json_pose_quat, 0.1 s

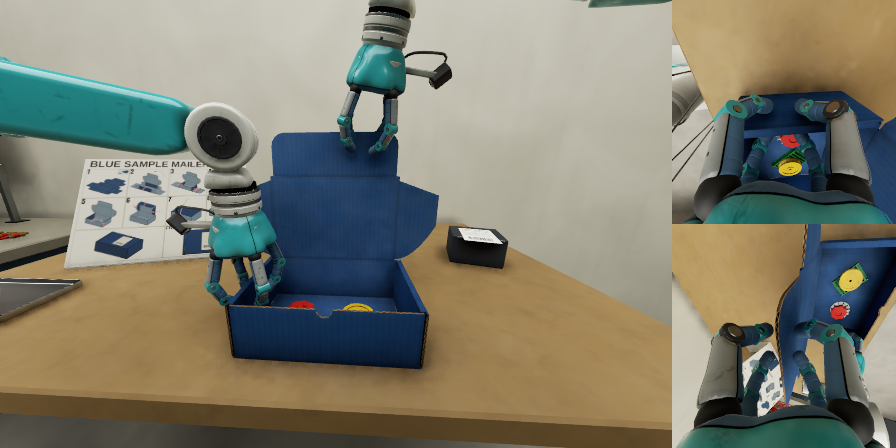R 561 -44 281, 34 14 -93, -62 78 -11, 36, tips 0 -25 123, 24 0 123, 0 24 123, -24 0 123. L 469 126 64, 11 0 -99, 75 65 8, 36, tips 0 25 123, 25 0 123, 0 -25 123, -25 0 123. Base. Head 0 14. Camera 171 0 245, 97 0 -25, 0 -100 0
{"right": {"position": [0.561, -0.044, 0.281], "rotation": [0.185, -0.334, 0.924, 0.009], "gripper": 0.036, "thumb": [0.000, -0.025, 0.123], "index": [0.024, 0.000, 0.123], "middle": [0.000, 0.024, 0.123], "ring": [-0.024, 0.000, 0.123]}, "left": {"position": [0.469, 0.126, 0.064], "rotation": [0.050, 0.416, 0.908, 0.021], "gripper": 0.036, "thumb": [0.000, 0.025, 0.123], "index": [0.025, 0.000, 0.123], "middle": [0.000, -0.025, 0.123], "ring": [-0.025, 0.000, 0.123]}, "base": [0.000, 0.000, 0.000], "head": [0.001, 0.249]}

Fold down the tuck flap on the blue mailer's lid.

{"right": {"gripper": 0.035, "thumb": [0.000, -0.023, 0.123], "index": [0.023, 0.000, 0.123], "middle": [0.000, 0.023, 0.123], "ring": [-0.023, 0.000, 0.123]}, "left": {"position": [0.469, 0.126, 0.065], "rotation": [0.051, 0.416, 0.908, 0.021], "gripper": 0.035, "thumb": [0.000, 0.023, 0.123], "index": [0.023, 0.000, 0.123], "middle": [0.000, -0.023, 0.123], "ring": [-0.024, 0.000, 0.123]}}
